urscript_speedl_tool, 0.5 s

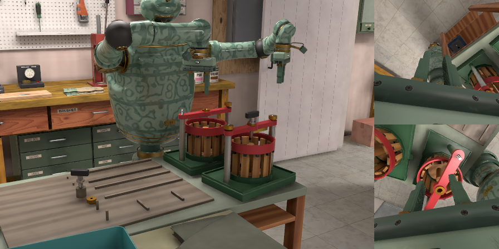R 46 269 1460, 1 100 0, -94 1 33, 45. L 401 269 1731, -1 100 0, -45 0 -89, 24. Base. Camera 570, 0 26 96, 100 -1 0

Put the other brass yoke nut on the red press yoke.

speedl(in_tool([0.236, 0.103, 0.125, 0.00, -0.01, 0.92]), a=5) # right
rq_move(151) # right
speedl(in_tool([0.000, 0.000, 0.000, 0.00, 0.00, 0.00]), a=5) # left
rq_move(200) # left
set_base([0.000, 0.000, 0.000])
